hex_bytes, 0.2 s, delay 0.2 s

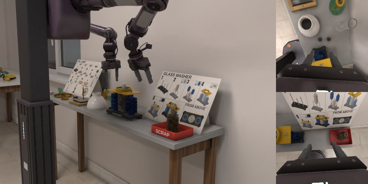R 37 225 1546, 33 90 27, 64 0 -77, 71. L -161 282 1938, 5 99 9, 93 -8 35, 52. Base. Camera 1221, 0 18 98, 100 -1 0

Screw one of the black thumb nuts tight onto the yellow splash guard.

8008008008008008005A98897FE8E78887B8665973800800800
